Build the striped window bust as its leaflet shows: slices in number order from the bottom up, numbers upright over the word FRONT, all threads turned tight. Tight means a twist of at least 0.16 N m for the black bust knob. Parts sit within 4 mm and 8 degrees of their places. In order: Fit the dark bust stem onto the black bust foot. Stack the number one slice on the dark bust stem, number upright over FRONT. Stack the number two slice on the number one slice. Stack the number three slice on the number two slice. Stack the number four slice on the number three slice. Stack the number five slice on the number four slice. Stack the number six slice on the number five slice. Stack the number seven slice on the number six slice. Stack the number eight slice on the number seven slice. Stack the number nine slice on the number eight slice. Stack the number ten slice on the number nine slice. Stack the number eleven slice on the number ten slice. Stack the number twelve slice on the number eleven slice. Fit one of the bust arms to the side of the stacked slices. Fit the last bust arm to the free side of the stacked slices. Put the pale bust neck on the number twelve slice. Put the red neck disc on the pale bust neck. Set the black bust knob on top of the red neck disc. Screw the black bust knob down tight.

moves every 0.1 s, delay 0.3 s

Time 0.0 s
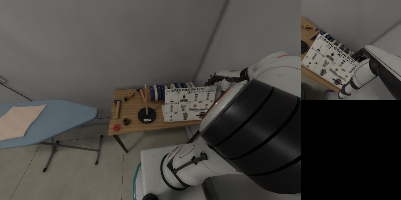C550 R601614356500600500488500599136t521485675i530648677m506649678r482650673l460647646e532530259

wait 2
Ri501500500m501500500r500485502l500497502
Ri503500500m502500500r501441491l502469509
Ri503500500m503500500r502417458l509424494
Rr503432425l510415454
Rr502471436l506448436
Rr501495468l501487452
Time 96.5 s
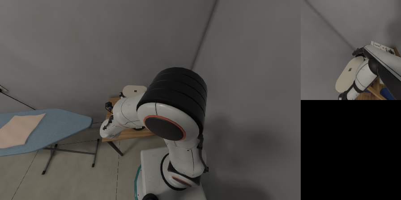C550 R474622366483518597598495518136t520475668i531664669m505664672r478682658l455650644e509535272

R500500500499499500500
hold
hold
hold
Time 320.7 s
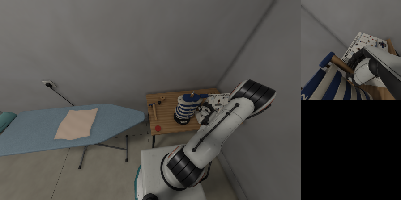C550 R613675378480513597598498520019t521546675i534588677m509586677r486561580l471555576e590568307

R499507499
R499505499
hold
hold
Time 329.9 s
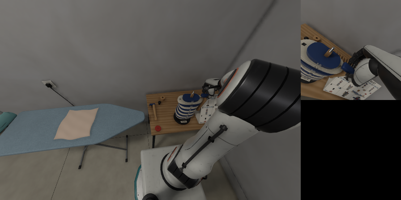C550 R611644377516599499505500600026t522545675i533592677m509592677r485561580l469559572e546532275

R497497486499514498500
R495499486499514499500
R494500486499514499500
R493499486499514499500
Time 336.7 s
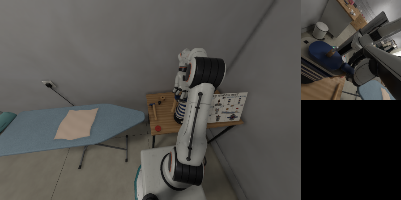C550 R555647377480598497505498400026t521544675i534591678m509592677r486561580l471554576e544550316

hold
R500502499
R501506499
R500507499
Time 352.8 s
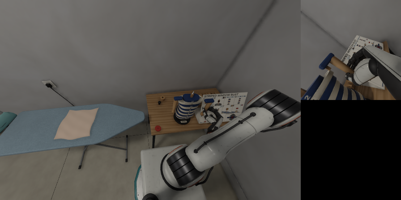C550 R617671363477509597597500524020t521546676i533587677m509587677r485561580l470556575e599568293

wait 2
R498499503
R497499508
R496499515500500501500
R495499520
R494499523499501500500
R494499524499501501500
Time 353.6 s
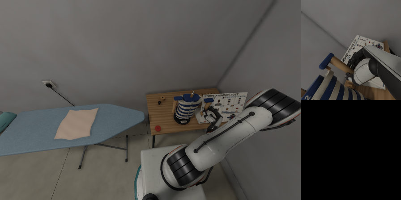C550 R616671365476509597597500524020t521546676i533587677m509587677r485561580l471555576e598568295

R493499519
R493501513
R495503507
R498505503
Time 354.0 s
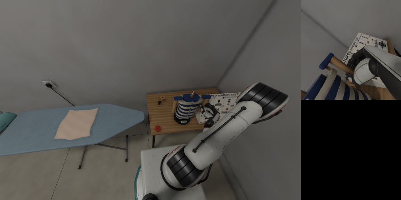C550 R614671375477509597597502523020t521546676i533587677m509587677r485561580l471555576e593567302

R499503499
R499501498
R499501497
R500501498
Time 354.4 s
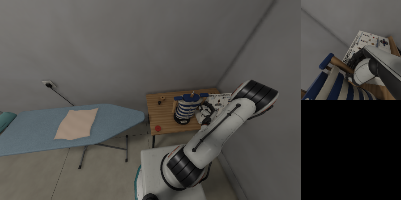C550 R613673379477509597597502523020t521546676i533587677m509587677r485561580l471555576e591568306

R500501499
R500501500
hold
R499500500
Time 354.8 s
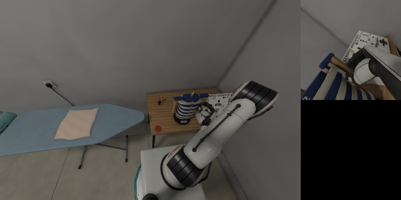C550 R613674378477509597597502523020t522546676i533587677m509586676r485561580l471555576e592569306

R499499500
hold
R499499499
R499503499
R499506499
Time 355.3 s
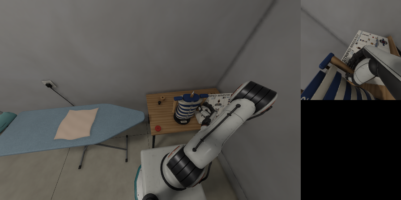C550 R613674378477509597597502523020t522546676i533587677m509586676r485561580l471555576e592570307

R499506499
R499504499
R499502500
R499500500
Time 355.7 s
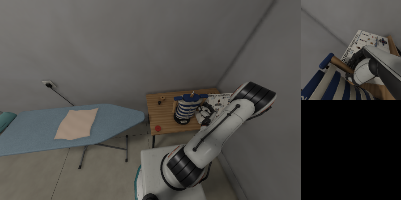C550 R613676378477509597597502523020t522546676i533587677m509586676r485561580l471555576e593571307

hold
hold
Rt502513496i499493498m500493497l500499501
Rt499500500i500499500m500499500r500500499l500500501
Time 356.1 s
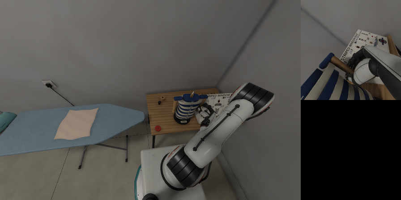C550 R613677378477509597597502523020t522546676i533587677m509586676r485561580l471555576e593573308

Rt500499500i500501500m500501500r500500499l500501500
Rt500499500i500502500m500502500r500500499l501501500
Rt500499500i500502500m500502500r499500500l501500500
Rt500498500i500503500m500503500r500500501
Rt500493500i500507500m500507500r500497504l501500502
Rm500507501r501497505l501499503
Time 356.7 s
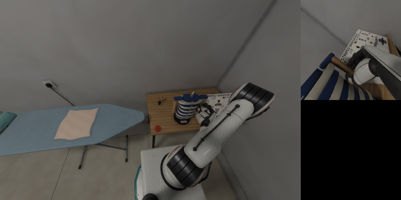C550 R613677378477509597597502523025t521543676i534589678m509588677r486561580l469555576e593573308

Rm500505501r500496506l500501505
R499500499r500499508l500501504
Rt500496500i500501500m500501500l501501504
Rt500496501r500501505
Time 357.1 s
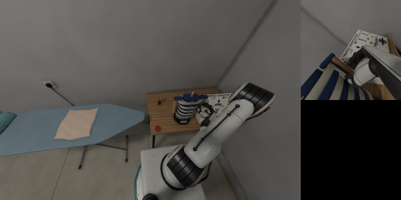C550 R613677378477509597597502523036t521538676i534596678m509595677r486558585l470554578e593572308

Rt500495501r500500503l501500503
hold
R499499499l500500501
R501499496t500495501
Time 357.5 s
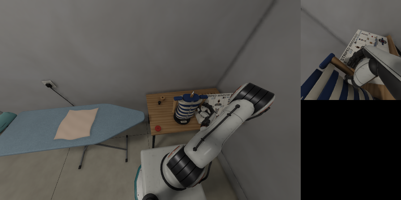C550 R613677378477509597597502523038t521538676i534597678m509597678r486557592l470555583e594573308

R502499487
R504498476
R504499467498499501500
R502500463496497502500t500502499
R497505464494493504500
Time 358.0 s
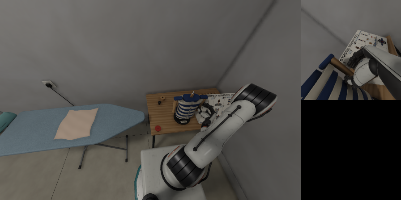C550 R614677376477509597597502523042t521534677i534597678m509597678r486557594l470555585e595572305

R489510471491490507500
R483514474488488508500t500501500
R481515476487487508500
R481515477486487508500
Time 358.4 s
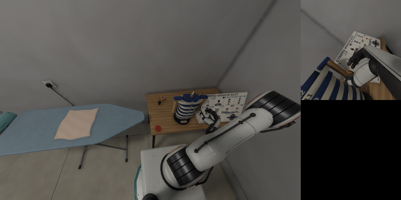C550 R614678361472514595596507527041t522535676i534597678m509597678r486557594l470555585e601569292

R479513479486487507500
R476511480486486507500
R473510482487486507500
R471509483487487507500
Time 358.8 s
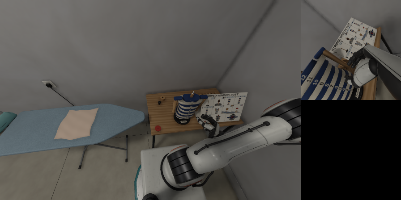C550 R605685350453524585588525541040t522535676i534597678m509597678r486557594l470555585e600563280

R470508484486487507500
R469506487486486506500
R468505489487485506500
R467503491487485506500
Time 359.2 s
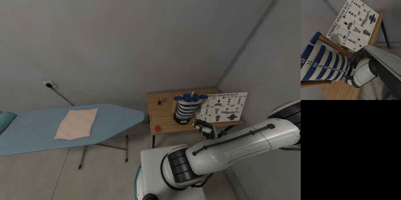C550 R592690341435532569575543550040t522536676i534597678m509597678r486557594l470555585e596557275

R467501493488485506500
R466500495488485505500
R465499496488485504500
R464498496488484504500
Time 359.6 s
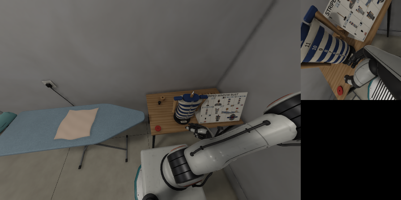C550 R578693335420536548559561554040t522536676i534597678m509597678r486557594l470555585e590552278

R464498496488484504500
R464497496487485503500
R464496496487485502500
R465497496488484502500
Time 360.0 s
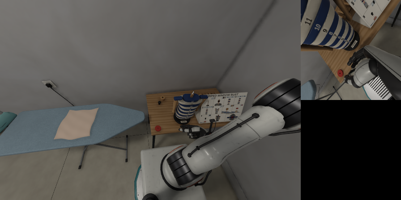C550 R562693331409535522542574553040t522536676i534597678m509597678r486557594l470555585e583548284

R467497495488484501500
R468497493487485499500
R469497492487486498500
R470497492488486497500
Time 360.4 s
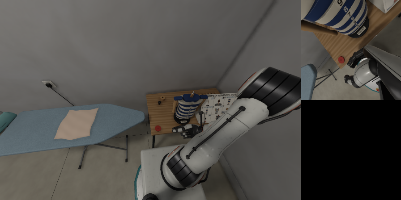C550 R547692327406533495528585545040t522536676i534597678m509597678r486557594l470555585e574546292

R473498493488486495500
R476498493488486493500
R478499492489486492500
R480500493491487491500
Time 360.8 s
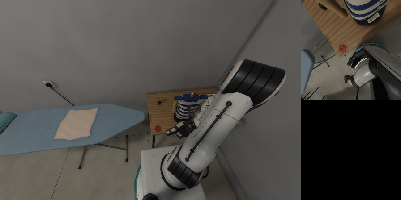C550 R534691322411533469522592533040t522536676i534597678m509597678r486557594l470555585e563544298

R482500496492488490500
R485501499494488488500
R487502501495489486500
R489502506497490485500
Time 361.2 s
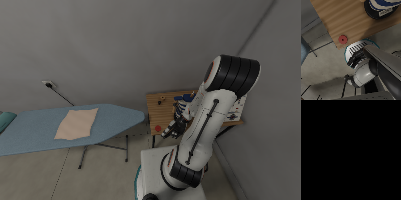C550 R525691318424536446528593522040t522536676i534597678m509597678r486557594l470555585e551542302

R490503512500490485500
R491504517503491485500
R491504524506493485500
R490503532508494485500
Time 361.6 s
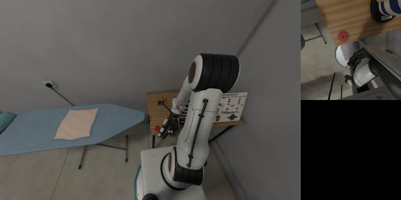C550 R520692318443545432544587520040t522536676i534597678m509597678r486557594l470555585e540541303

R489503540511496486500
R489502545513498488500
R489501549514499490500
R490501551514500491500
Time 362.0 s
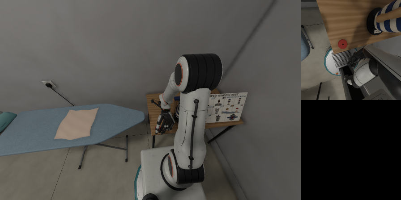C550 R518695328463562430561573532040t522536676i534597678m509597678r486557594l470555585e530542304

R492500552514502493500
R494499552513503495500
R495498553513504495500
R498498552513505496500
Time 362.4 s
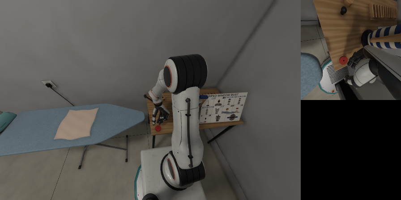C550 R514697351477579443571553546040t522536676i534597678m509597678r486557594l470555585e523544307

R501498552513506496500
R504499552512507496500
R506499551512508496500
R511500551512509496500
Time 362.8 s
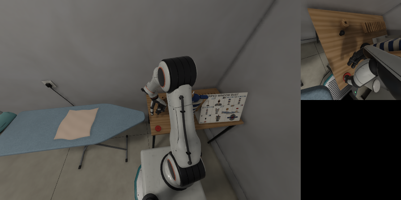C550 R512697374481590460577539550040t522536676i534597678m509597678r486557594l470555585e520548312

R516501549511511495500
R522502547510513495500
R527503545510514494500
R530504545510514493500
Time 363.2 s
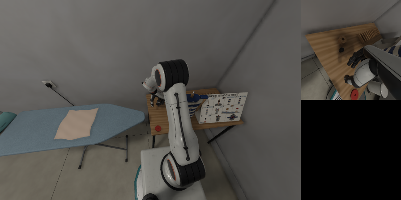C550 R514697399484596477585525546040t522536676i534597678m509597678r486557594l470555585e518555320

R530505545510514493500
R528505542510514494500
R525504538509513494500
R521503529507510495500
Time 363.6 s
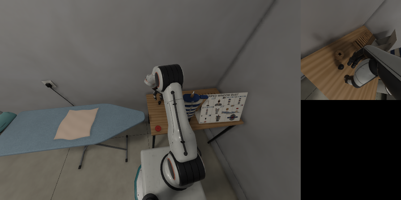C550 R525699420489599493594512531040t522536676i534597678m509597678r486557594l470555585e519566330

R515502518504506497500
R509501509503503498500
R504500503502502499500
R502500500
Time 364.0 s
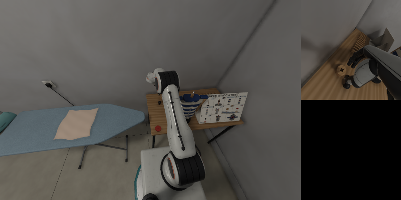C550 R535700437497600506599502514040t522536676i534597678m509597678r486557594l470555585e520578338

hold
hold
hold
hold
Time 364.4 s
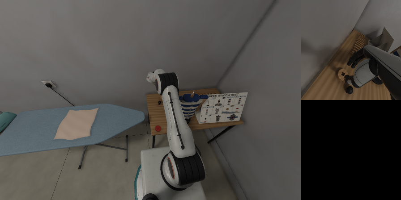C550 R537701440499600508599500511040t522536676i534597678m509597678r486557594l470555585e520581339

hold
R501499499
R502499499
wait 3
R501505499500502500500
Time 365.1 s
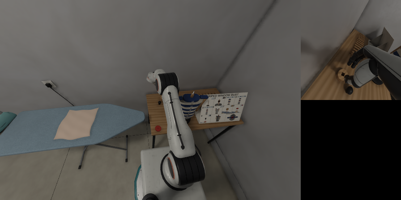C550 R538701440499600509599500511040t522536676i534597678m509597678r486557594l470555585e520581339

R501513499500504500500
R501524499500507500500
R502530499500509500500
R502529499500507500500
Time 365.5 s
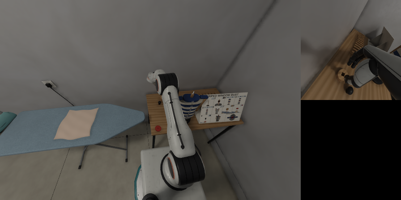C550 R538703440500600508600500509040t522536676i534597678m509597678r486557594l470555585e520582340

R501523500
R500516500501501500500
R500515499
R500516499m500501502
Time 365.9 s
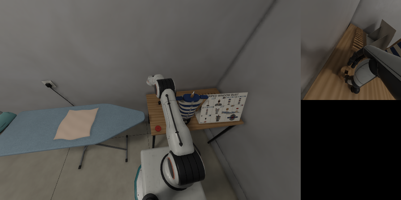C550 R538715440501600508600500498040t522536676i534597678m509597678r486557594l470555585e519593344

R499519499t500503500i500499500m500502502
R499521499t501507499i500497500m500500502r500500497l501501498
R499523499t501511498i499495499m500498501r500500496l501501496
Rt502513498i499495499m500496501r500500496
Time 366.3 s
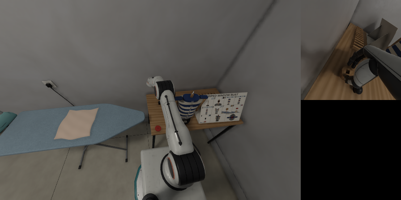C550 R539718441501600509600499498040t521535676i534597678m509596675r486557594l470555585e519597346

Rr500500496l501501496
Rr500500496l501501497
Rt502509499r500501496l501501497
R500522498t502507499i500499500m501496502r500501496l500501497
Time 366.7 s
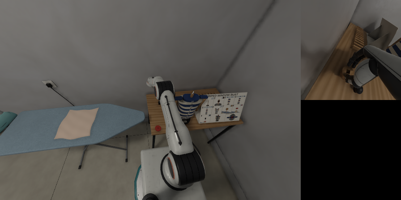C550 R538718442501600509600499498035t520539675i533593677m508597674r486557589l470556581e519598347

R501518498i500500499m501497502r500501496l500500497
R501512498t502506499i500501500r499501496l500501497
R500500498t501505499r499501497l500501497
R500486498500500500500r499501497
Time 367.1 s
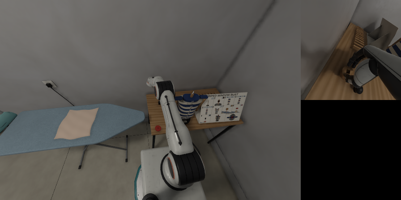C550 R538718442501600509600499498035t520539676i533593677m508597675r486558584l470558576e519598347

R500470497t500504499r500502498l500501498
R501459496t500493502i501503501m500502502r500498513l501497511
R500466496r500498514
R500479497m500502501
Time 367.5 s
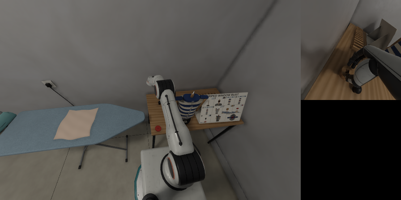C550 R539714440501600508600499498030t522543675i533594677m509595677r486559580l469559573e519595344

R500489498
R501495499
R501498499
hold
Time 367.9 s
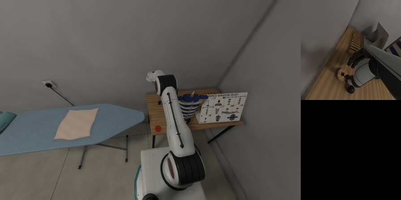C550 R538701439501600509600499498040t521536677i534597678m509597678r486557594l470556584e519585341

hold
Rt500496500i500504500m500504500
Rt500491500i500510500m500509500
Rt500486500i500514500m500514500
Rt500483500i500516500m500516500
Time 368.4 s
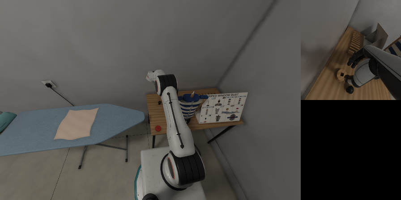C550 R538701439501600509600499498040t521536677i534597678m509597678r486557594l470556584e520585341

Ri500512500m500512500
hold
Ri500502500
hold
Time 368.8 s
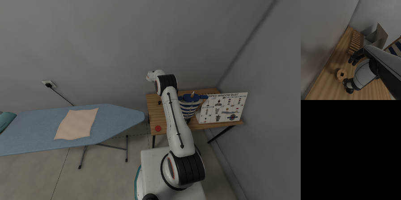C550 R538701439501600509600499498074t521519677i534614678m509615678r486557594l470556584e520585341

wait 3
R501501499
R501504499
R501508500
R500510500
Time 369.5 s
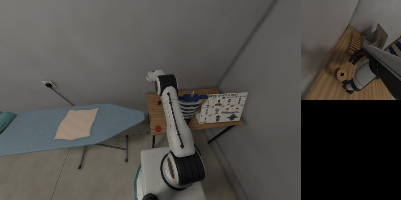C550 R538701439501600509600499498082t521515677i534618678m509618678r486557594l470556584e520585341

R500511500
R501511500
R501511500
R501512499
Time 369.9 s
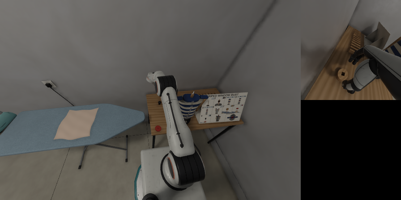C550 R539705439501600509600499498082t521515677i534618678m509618678r486557594l470556584e519587342

R501512499500499501500
R501512500
R501513500
R500515500
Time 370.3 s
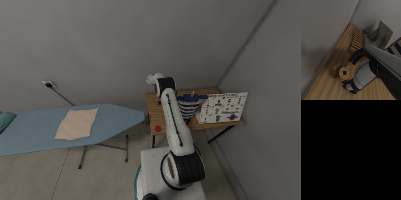C550 R539710439501600508600499498082t521515677i534618678m509618678r486557594l470556584e519591343

R500515501
R500516500
R500514500
R501511500
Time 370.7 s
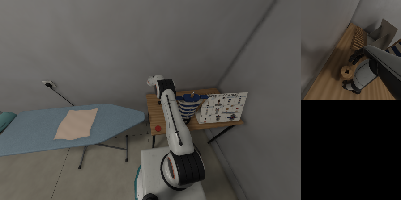C550 R539717440500600508600500499082t521515677i534618678m509618678r486557594l470556584e519595344

R501506500
R501503499
R500501499
hold
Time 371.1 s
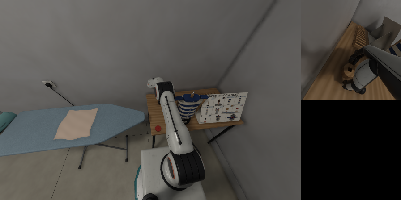C550 R539723440500600508600500499082t521515677i534618678m509618678r486557594l470556584e519600346

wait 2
Rt500505500i500495500m500495500
Rt500511500i500490500m500489500
Rt500512500i500488500m500488500
Rt500511500i500488500m500487500
